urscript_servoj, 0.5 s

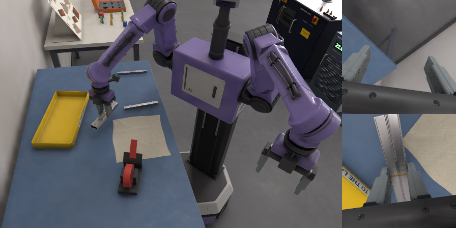R joints 162 -13 -14 120 37 -55 -26, 429 -294 75, 0 0 -100, -26 97 0, 30. L joints 160 -13 -45 89 56 -103 -11, 441 421 282, 0 0 -100, 0 100 0, 94. Torso joints 693. Base. Camera 931 402 844, -60 -42 -68, -61 79 5
servoj([2.8281, -0.2228, -0.2498, 2.0921, 0.6460, -0.9664, -0.4504]) # right
rq_move(174) # right
servoj([2.7917, -0.2345, -0.7835, 1.5590, 0.9717, -1.8018, -0.1928]) # left
rq_move(0) # left
set_torso([0.693])
set_base([0.000, 0.000, 0.0000])

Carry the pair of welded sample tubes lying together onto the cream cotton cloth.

servoj([2.9700, -0.1587, 0.2262, 2.1854, 0.4012, -0.8821, -0.4661]) # right
rq_move(255) # right
set_base([0.000, 0.000, -0.0003])
